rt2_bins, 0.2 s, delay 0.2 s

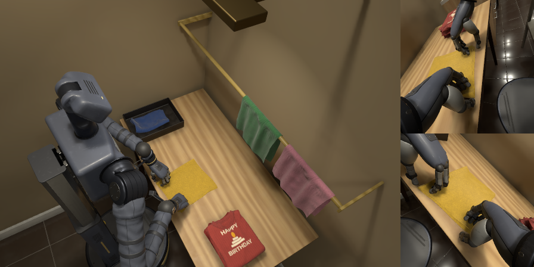R 270 -184 819, -9 10 -99, 97 25 -6, 30, tips 15 24 124, 21 70 125, 4 70 125, -12 70 122, -28 73 109. L 274 -22 817, -13 0 -99, -45 89 6, 30, tips 15 -24 125, 21 -70 125, 4 -69 125, -13 -70 122, -28 -72 109. Base. Camera -33 -696 2248, 38 45 -81, 80 -60 4

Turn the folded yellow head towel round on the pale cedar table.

0 120 133 127 129 128 124 173 128 128 128 128 128 128 128 128 128 128 128 128 128 128 128 126 132 128 128 128 120 174 128 128 128 128 128 128 128 128 128 128 128 128 128 128 128 128 128 128
